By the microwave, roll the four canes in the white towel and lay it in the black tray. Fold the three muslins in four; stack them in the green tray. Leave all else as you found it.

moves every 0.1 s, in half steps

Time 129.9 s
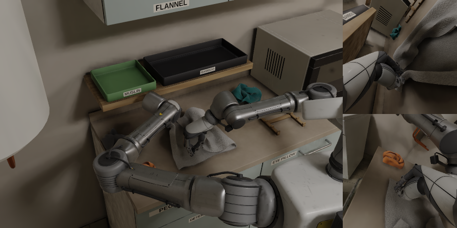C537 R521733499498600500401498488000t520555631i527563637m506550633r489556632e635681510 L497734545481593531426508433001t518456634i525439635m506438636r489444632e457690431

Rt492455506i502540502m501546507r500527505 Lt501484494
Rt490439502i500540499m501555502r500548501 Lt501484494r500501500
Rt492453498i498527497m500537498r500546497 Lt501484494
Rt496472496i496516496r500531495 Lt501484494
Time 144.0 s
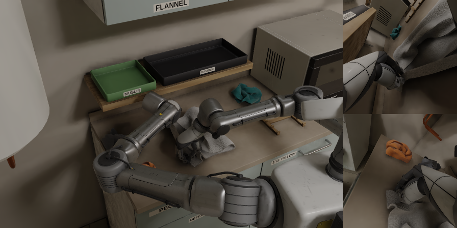C537 R517744498515599502402515488000t520553628i525561633m507557631r489561631e622682506 L497734545481593531426508433001t517456634i525439635m506438636r489445632e457690431

R511502499501500496500t501517491i497483493r500497500 Lt501484494
R511502499t497487507i499504502m500505504r499500500 Lt501484494
R511502499501500496500t497488507i499500502m501503504r499500500 Lt501484494
Rt498492506m501501504r500497500 Lt501484494
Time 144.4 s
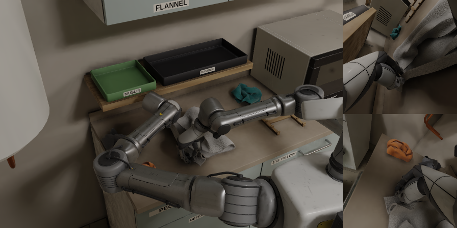C537 R518743498516599503402516488000t518546633i524562635m506558633r488560631e623682506 L497734545481593531426508433001t517456634i525439635m506438636r489445632e457690431

Rt500500502i500497501m500499502r500495500 Lt501484494
Rt501505500i500496500m500497501r500495500 Lt501484494
R507506498t501506500i500495500m500497501r500495500 Lt501484494
Rt501505500i500495500m500497501r500496500 Lt501484494
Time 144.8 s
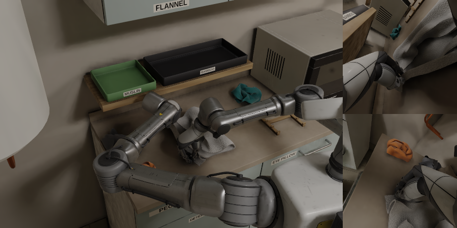C537 R519743499516599503402517488000t518545635i525557636m506554635r488554632e623681506 L497734545481593531426508433001t517456634i525439635m506438636r489445632e457690431

R507504498i500495499m500496500 Lt501484494
Rt501507498i500495499m500499500 Lt501484494
Rt503523491i497488495m500495497 Lt501484494
Rt505537482i495481491m499492495 Lt501484494
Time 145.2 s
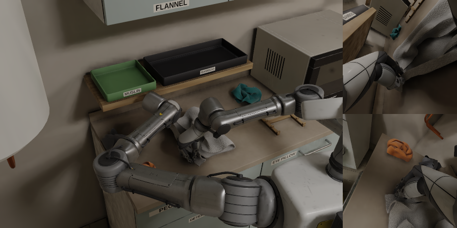C537 R519743499517599503402517488000t518547635i526556636m506553635r488552631e623681506 L497734545481593531426508433001t517456634i525439635m506438636r489445632e457690431

Rt506543476i494477488m499489494 Lt501484494
Rt506541477m499491495 Lt501484494
Rt505539478 Lt501484494
Rt505538478 Lt501484494
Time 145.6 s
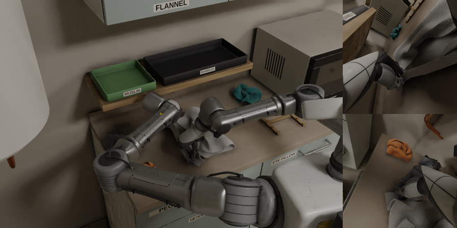C537 R519743499517599503402517488000t519552634i526558637m505544630r488552631e623681506 L497734545481593531426508433001t517456634i525439635m506438636r489445632e457690431

Rt505537478m500499499 Lt501484494
Rt505537478 Lt501484494
Rt505537478 Lt501484494
Rt505537478m501500500 Lt501484494
Rt505537478 Lt501484494
Rt505537478 Lt501484494
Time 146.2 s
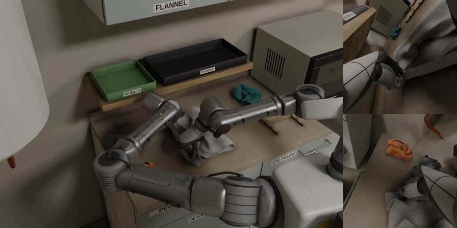C537 R519743499517599503402517488000t519553634i526558637m506543629r488551631e623681507 L497734545481593531426508433001t517456634i525439635m506438636r489445632e457690431

Rt505538479i493474488 Lt501484494
Rt505538478i493474487 Lt501484494
Rt505538478 Lt501484494
Rt505538478m499499500 Lt501484494
Rt505538478 Lt501484494
Rt505538478 Lt501484494
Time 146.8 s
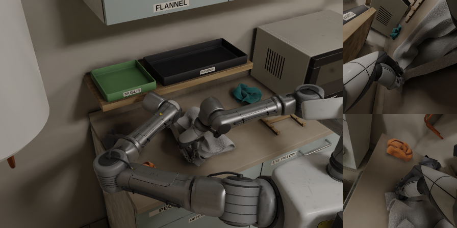C537 R519743499517599503402517488000t519553634i526558637m505543630r488551631e623681507 L497734545481593531426508433001t517456634i525439635m506438636r489445632e457690431

Rt505538478m500499500 Lt501484494
Rt505538478 Lt501484494
Rt505538478 Lt501484494
Rt505538478 Lt501484494
Rt505538478 Lt501484494
Rt505538478 Lt501484494
Rt505538478 Lt501484494
Rt505538478 Lt501484494
Rt505538478 Lt501484494
Rt505538478 Lt501484494
Rt505538478 Lt501484494
Rt505538478 Lt501484494
Rt505538478 Lt501484494
Rt505538478 Lt501484494
Rt505538478 Lt501484494
Rt505538478 Lt501484494
Rt505538478 Lt501484494
Rt505538478 Lt501484494
Rt505538478 Lt501484494
R505504497499500504500t505538478 Lt501484494
R508502501497500510500t505538478 Lt501484494
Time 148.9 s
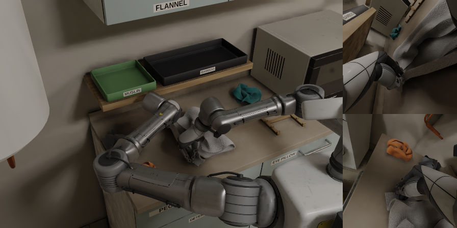C537 R519743499516599502402516488000t519553634i526558637m505542630r488551631e624681507 L497734545481593531426508433001t517456634i525439635m506438636r489445632e457690431

R514500502497500516500t505537479 Lt501484494
R516498503498500518500t505537479 Lt501484494
R514500502498500518500t504535479 Lt501484494
R510502501499500516500t504535479 Lt501484494
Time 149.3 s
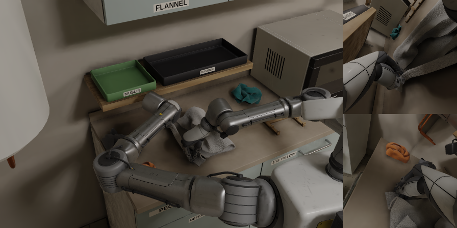C537 R521743500504600501401504488000t519555633i527560637m505542630r488551631e632686509 L497734545481593531426508433001t517456634i525439635m506438636r489445632e457690431

R508504501498500514500t504535479 Lt501484494
R506506500499500510500t504535480 Lt501484494
R503506499t504535480 Lt501484494
R497506497t504535480 Lt501484494
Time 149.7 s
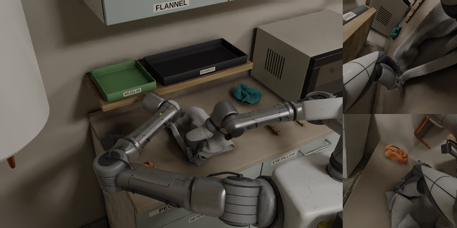C537 R521743500496600500401496488000t519555633i527560637m505542630r488551631e636690509 L497734545481593531426508433001t517456634i525439635m506438636r489445632e457690431

R491504495500500500500t504535479 Lt501484494
R485504493t504535479 Lt501484494
R482504492t504535479 Lt501484494
R478504489t504535479e475498494 Lt501484494
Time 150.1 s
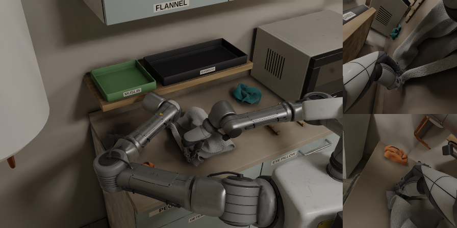C537 R518743499496600500401496488000t519555633i527560637m505542630r488551631e633690508 L497734545481593531426508433001t517456634i525439635m506438636r489445632e457690431

R475504488t504535479e469498492 Lt501484494
R473504487t504535479e465500491 Lt501484494
R471504486t504535479 Lt501484494
R471504486t504535479 Lt501484494
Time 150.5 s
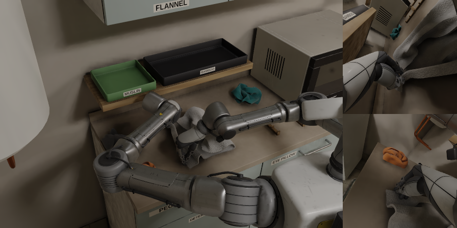C537 R513743497496600499401496488000t519555633i527560637m505542630r488551631e627689507 L497734545481593531426508433001t517456634i525439635m506438636r489445632e457690431

R473504487t504535479 Lt501484494
R476504488t504535479 Lt501484494
R478504489t504535479 Lt501484494
R482504492t504535479 Lt501484494
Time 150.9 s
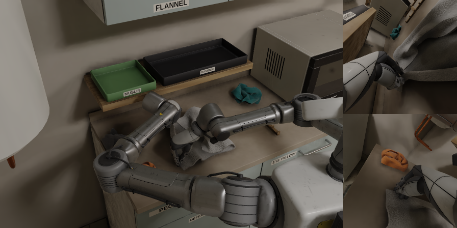C537 R508743495496600499401496488000t519555633i527560637m505542630r488551631e622689505 L497734545481593531426508433001t517456634i525439635m506438636r489445632e457690431

R485504493t504535479 Lt501484494
R491504495t504535480i492472487 Lt501484494
R497498495t503525486i494478490m500503501r500503500 Lt501484494
R501492496t500509496i496486495m500507504r500502500 Lt501484494
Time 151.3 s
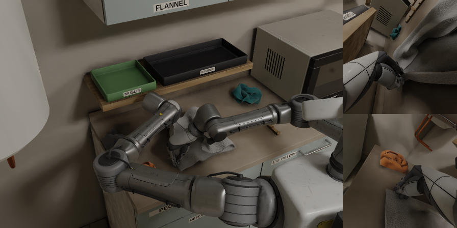C537 R505743494496600499401496488000t519555633i527560637m505542630r488551631e620689504 L497734545481593531426508433001t517456634i525439635m506438636r489445632e457690431

R501486498t498491501i498496498m501513505r500505500 Lt501484494
R503482499i499493498m501510505r500502500 Lt501484494
R505486497t499491500i498498498m501510503r500505500 Lt501484494
R505492497t499496501i499497499m501506503r500501500 Lt501484494
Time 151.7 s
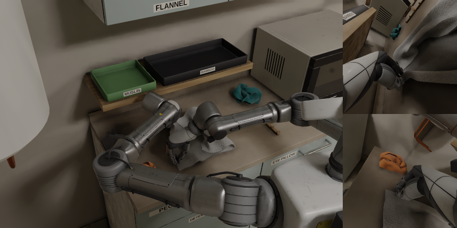C537 R505741494496600500401496488000t518549634i526559637m506550633r488555631e620688504 L497734545481593531426508433001t517456634i525439635m506438636r489445632e457690431

R506498500500498500500t499493501i500501499m501509502r500504500 Lt501484494
R508498502501496498500t499497501i500500499m500504501r500502500 Lt501484494
R510498503501494498500t499495500i500504500m500505500r500505500 Lt501484494
R510498501501494496500t500499500i500501500m500501500r500501500 Lt501484494
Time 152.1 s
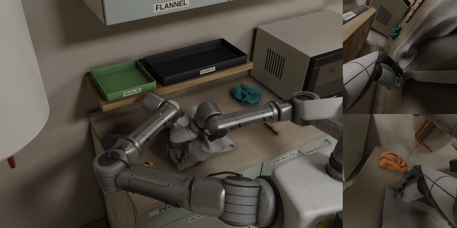C537 R506741495497600500401497485000t517542635i525559635m506559635r488559631e620687505 L497734545481593531426508433001t517456634i525439635m506438636r489445632e457690431

R512498502501494496500t499496500i500504501m500504500r500504500 Lt501484494
R514498502501494496500t500499500i500501500m500501500r500501500 Lt501484494
R514498502499492497500t499496500i500504500m500504500r500504500 Lt501484494
R514498502499492497500t500500499i500500499m500501500r501500500 Lt501484494
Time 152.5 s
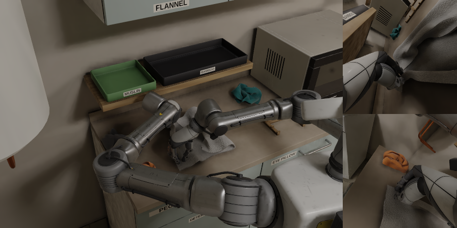C537 R509741496500600500402500480007t517539635i525562636m506562635r488562631e621686505 L497734545481593531426508433001t517456634i525439635m506438636r489445632e457690431

R512498502501494496500t499497500i500504500m500503500r500503500 Lt501484494
R512498502501494496500t500499500i500501500m500501500r500501500 Lt501484494
R512500502501494496500t499496500i500504500m500504500r500504500 Lt501484494
R510500503501496498500t500499500i500501500m500501500r500501500 Lt501484494
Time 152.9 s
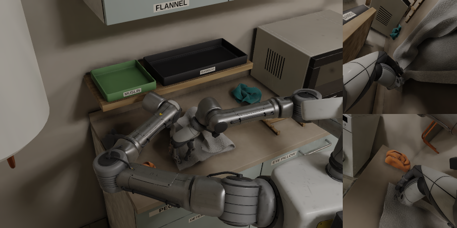C537 R511741496502600500403502476012t516537634i525564635m506565635r489565631e621685505 L497734545481593531426508433001t517456634i525439635m506438636r489445632e457690431

R508498502501498498500t499496500i500504500m500504500r500504500 Lt501484494
R506498500500498500500t499494500i500506500m500506500r500506500 Lt501484494
R504498499500498500500t498490500i500510500m500509500r500510500 Lt501484494
Rt498489500i500511500m500511500r500511500 Lt501484494
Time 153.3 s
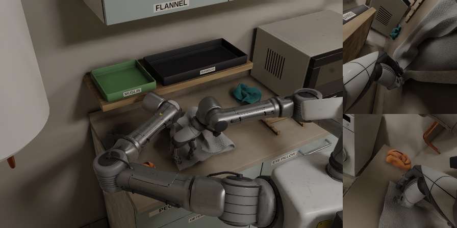C537 R511741497503600501403503474021t515532634i525569635m507570635r489570631e622685506 L497734545481593531426508433001t517456634i525439635m506438636r489445632e457690431

Rt498489499i500511500m500511500r500511500 Lt501484494
Rt498489499i500511500m500511500r500511500 Lt501484494
Rt498489500i500511500m500511500r500511500 Lt501484494
Rt498489500i500511500m500511500r500511500 Lt501484494
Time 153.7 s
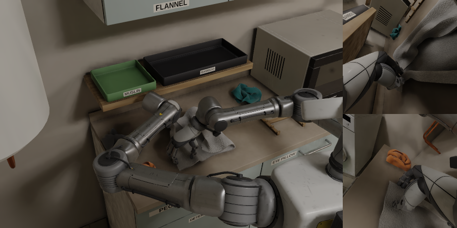C537 R511741497503600501403503474049t513519634i525583635m507583635r489584631e622684506 L497734545481593531426508433001t517456634i525439635m506438636r489445632e457690431

Rt498489500i500511500m500511500r500511500 Lt501484494
Rt498490500i500510500m500510500r500510500 Lt501484494
Lt501484494
Lt501484494
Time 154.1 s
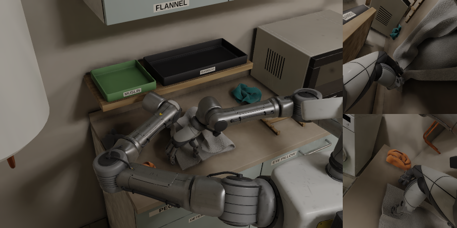C537 R511741497503600501403503474077t511505634i525598635m507598635r488598631e622684506 L497734545481593531426508433001t517456634i525439635m506438636r489445632e457690431

Lt501484494
Lt501484494
Lt501484494
Lt501484494
Lt501484494
Lt501484494
Lt501484494
Lt501484494
R504502499 Lt501484494
R506506500 Lt501484494
R510510501 Lt501484494
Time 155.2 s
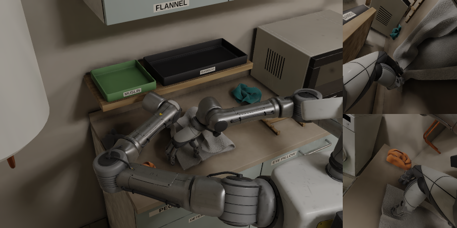C537 R512742497503600501403503474079t511504634i525598635m507598635r488599631e622685506 L497734545481593531426508433001t517456634i525439635m506438636r489445632e457690431

R510510501 Lt501484494
R508510501 Lt501484494
R504506499 Lt501484494
R504504499t500499499 Lt501484494
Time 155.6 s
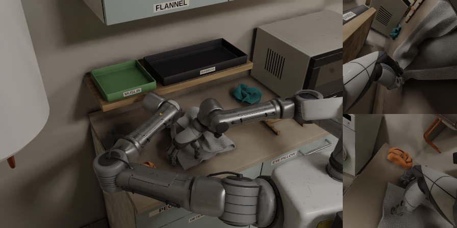C537 R513743497503600501403503474079t511504634i525598635m507599635r488599631e623686506 L497734545481593531426508433001t517456634i525439635m506438636r489445632e457690431

Lt501484494
Lt501484494
Lt501484494
Rt500499500 Lt501484494
Rt500501500i500499500r500499500 Lt501484494
Rt500503500r500497500 Lt501484494
R506502500t500502500r500499500 Lt501484494
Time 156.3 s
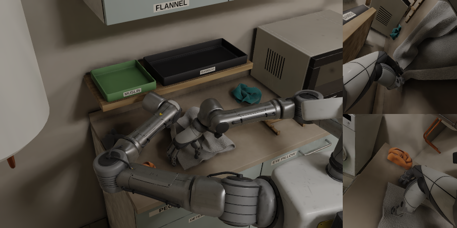C537 R513743497502600501403502474079t511504633i525598635m507599635r488599631e623686506 L497734545481593531426508433001t517456634i525439635m506438636r489445632e457690431

R509502499t500503500i500496500m500496500r500497500 Lt501484494
R509504499t500505500i500497500m500498500r500495500 Lt501484494
R509504499t501516500i499492500m500494500 Lt501484494
R508502501t502530497i499484500m500490500r500496500 Lt501484494
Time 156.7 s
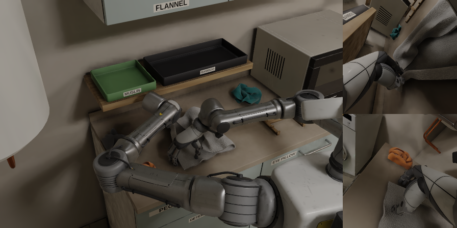C537 R514743498502600501403502474071t512509633i525594635m507599635r489593631e624686506 L497734545481593531426508433001t517456634i525439635m506438636r489445632e457690431

R508502501t502531496i499483499m500488500r500497500 Lt501484494
R508504501t503534491i499479497m499485498r500494500 Lt501484494
R509504499t501519495i499485497m500487499r500492500e504496501 Lt501484494
R509502499t499505500i500492499r500490500 Lt501484494
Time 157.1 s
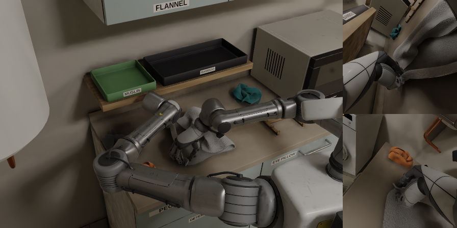C537 R515744498503600501403503474015t518546627i523571633m506582633r489587631e625686507 L497734545481593531426508433001t517456634i525439635m506438636r489445632e457690431

R508498501t497494503i501500501m500496501r500494500 Lt501484494
R506498500t496487504i501504501r500495500 Lt501484494
R506500500t496480505i501509502m500502502r500499500 Lt501484494
R507500498t497481504i501508502 Lt501484494
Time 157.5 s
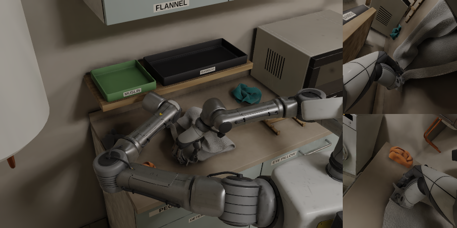C537 R516744498503600501403503474020t517539631i524572634m506578634r489580631e626685507 L497734545481593531426508433001t517456634i525439635m506438636r489445632e457690431

R509500499t497483503i500506501 Lt501484494
R509502499t498488502i500502501m500499501r500498500 Lt501484494
R508502501t498490501i500502500m500499500r500499500 Lt501484494
R508504501t499494501i501500500 Lt501484494
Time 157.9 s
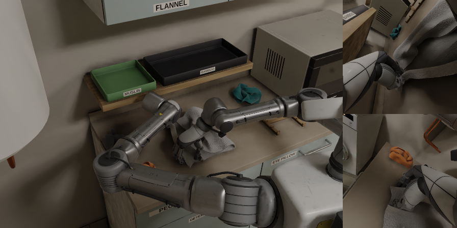C537 R517743498503600501403503474041t514522634i525579636m507579636r489579631e627685507 L497734545481593531426508433001t517456634i525439635m506438636r489445632e457690431

R508504501t500501500i500498500m500499500r500497500 Lt501484494
R508504501t501511498i499493499m500497499r500494500 Lt501484494
R510502501t502524494i499487497m500493498 Lt501484494
R509502499t504536488i498481495m500490497 Lt501484494
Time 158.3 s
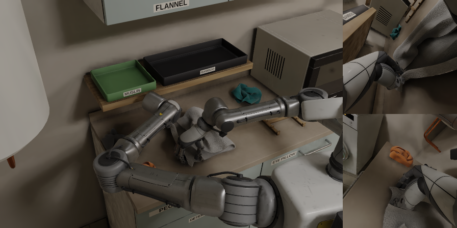C537 R518743499503600501403503474035t514525634i524576635m506577635r489575631e628685508 L497734545481593531426508433001t517456634i525439635m506438636r489445632e457690431

R507502498t504535486i498481494m500489497r500497500 Lt501484494
R507500498t501522491i499486496m500491498r500496500 Lt501484494
R506498500t501518492i499486495m500493498r500495500 Lt501484494
R506496500t500516493i499486496m499494499r500495500 Lt501484494
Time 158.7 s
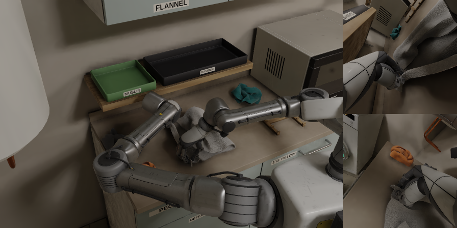C537 R519744499503600501403503474003t519548628i524566633m507568633r489571631e629685508 L497734545481593531426508433001t517456634i525439635m506438636r489445632e457690431

R506498500t501518492i498484495m499492498r500495500 Lt501484494
R507498498t500516493i499485495r500496500 Lt501484494
R509498499t501520491i498482494m500491498r500496500 Lt501484494
Rt501519491m500491497 Lt501484494
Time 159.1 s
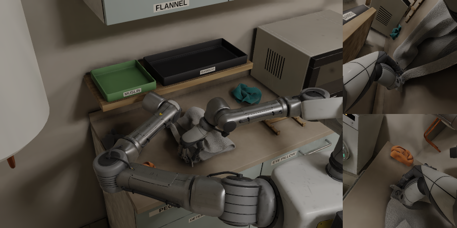C537 R520744499503600501403503474002t519548629i524566634m506567634r489564631e630685508 L497734545481593531426508433001t517456634i525439635m506438636r489445632e457690431

R508498501t502523488i498480492m500490496r500498500 Lt501484494
R508500501t502524488i498479492m500489496r500498500 Lt501484494
R508500501t502525487r500498500 Lt501484494
Rt502525487 Lt501484494
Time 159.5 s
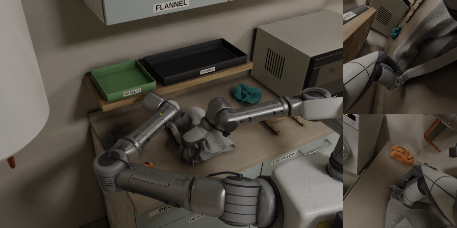C537 R521744499503600501403503474002t518548630i523565635m507566635r489562631e631685508 L497734545481593531426508433001t517456634i525439635m506438636r489445632e457690431

R506500500t503526486i498478491m499488495r500498500 Lt501484494
R508500501t503527486i499477491 Lt501484494
Rt503527486 Lt501484494
R504500499503500499500t503527485i498477490m500488495r500499500 Lt501484494
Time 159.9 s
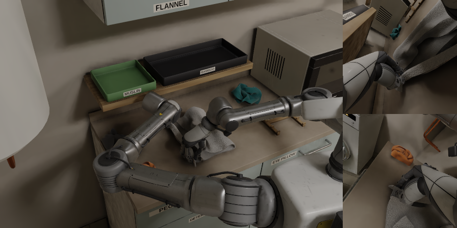C537 R522744500503600501403503474001t518548630i526564635m506565635r489560631e632685509 L497734545481593531426508433001t517456634i525439635m506438636r489445632e457690431

Rt503528485i494479491m500487495r500498500 Lt501484494
Rt503528485 Lt501484494
Rt503528485 Lt501484494
Rt503529485m499486495r500499500 Lt501484494
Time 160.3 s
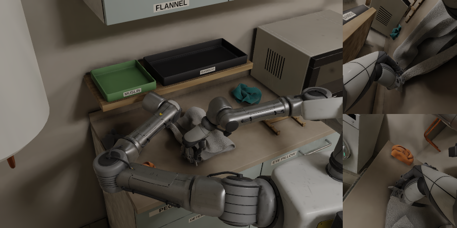C537 R522743500503600502403504474000t518547631i529561635m507565636r489559632e631685509 L497734545481593531426508433001t517456634i525439635m506438636r489445632e457690431

Rt503529484m499486494 Lt501484494
Rt503529484i492480491r500499500 Lt501484494
Rt503530484r500498500 Lt501484494
R503496497t503530484m499486494 Lt501484494
R505490497497502501500t503530484i495478490 L503496499t501484494
